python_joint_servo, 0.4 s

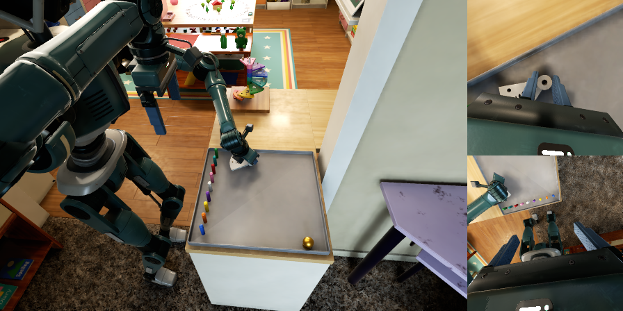R joints 129 38 -93 114 -53 97 -103, 332 -120 469, 0 0 -100, 0 -100 0, 110. L joints 66 18 -105 79 -135 81 126, 503 143 29, 30 39 -87, 77 -64 -1, 28. Torso joints 455. Base. Camera 531 -546 801, -10 67 -74, 99 10 -4
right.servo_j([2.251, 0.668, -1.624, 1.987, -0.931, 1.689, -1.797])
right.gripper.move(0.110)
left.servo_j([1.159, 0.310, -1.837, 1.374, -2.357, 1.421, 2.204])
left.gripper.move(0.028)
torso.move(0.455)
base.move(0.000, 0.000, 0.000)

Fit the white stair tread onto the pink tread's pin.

left.servo_j([1.174, 0.321, -1.830, 1.400, -2.349, 1.439, 2.204])
left.gripper.move(0.001)
